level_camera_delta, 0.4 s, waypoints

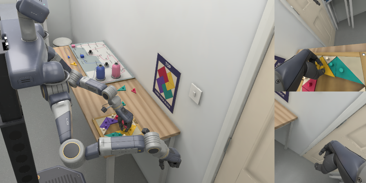R 210 951 768, 0 100 0, 90 0 45, 18, tips 15 24 125, 15 70 126, 7 43 74, -10 40 66, -22 39 60. L 7 1062 1100, 0 100 -1, -90 0 44, 1, tips 16 -34 125, 17 -57 125, 7 -44 67, -10 -42 59, -21 -40 53. Base. Camera 1094, 4 58 81, 100 -8 0

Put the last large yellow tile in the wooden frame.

R500500500500500500499t500500500i500500500m500500500r500500500l501500499 L502501498500500500499t500498500i500501500m500500500r500501501l500501501 B500500500
